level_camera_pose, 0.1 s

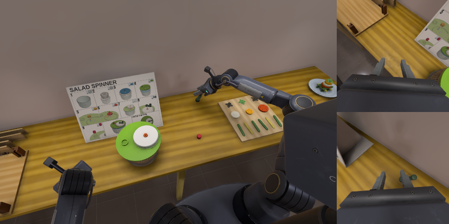R 154 723 750, -57 74 35, 52 -1 85, 41. L -379 655 237, -53 76 37, 57 0 82, 45. Base. Camera 840, -2 77 64, 100 2 0
R538681438443574535552499585041 L405664309447576537557500582045 B500500500

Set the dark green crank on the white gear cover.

R547684447442572539555499583041
